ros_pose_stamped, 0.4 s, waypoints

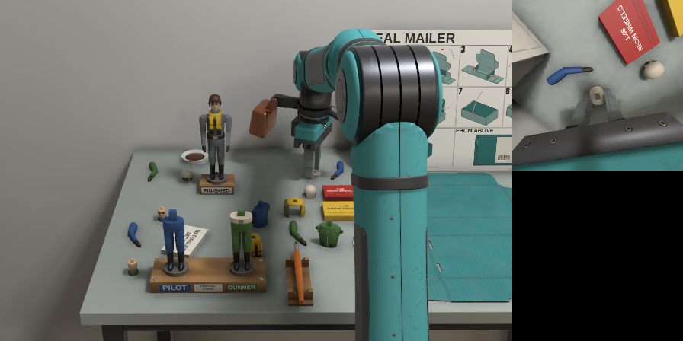R 663 -436 14, 1 0 -100, -44 90 0, 24. Base. Camera -282 534 718, 67 -58 -46, -65 -76 0
pose: {position: {x: 0.6628, y: -0.4362, z: 0.0135}, orientation: {x: -0.225, y: 0.974, z: 0.000, w: 0.003}}
gripper: {position: 0.0244}
base: {forward: 0.0000, left: 0.0000, turn_left: 0.000}

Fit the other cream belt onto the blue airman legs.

pose: {position: {x: 0.6498, y: -0.3894, z: 0.0543}, orientation: {x: -0.106, y: 0.994, z: 0.001, w: 0.002}}
gripper: {position: 0.0204}
base: {forward: -0.0001, left: 0.0000, turn_left: 0.000}
